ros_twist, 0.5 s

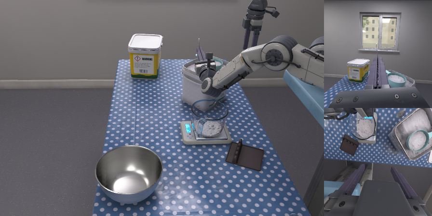R 499 -350 357, 0 0 -100, 0 -100 0, 80. L 691 -414 332, 6 -98 21, -99 -3 13, 1. Camera 926 789 840, -5 -83 -56, -100 5 2

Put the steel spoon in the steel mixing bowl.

right_twist: {linear: {x: 0.000, y: 0.000, z: 0.000}, angular: {x: 0.00, y: 0.00, z: 0.00}}
right_gripper: {position: 0.080}
left_twist: {linear: {x: -0.010, y: -0.084, z: -0.006}, angular: {x: 0.03, y: 0.26, z: 0.17}}
left_gripper: {position: 0.000}
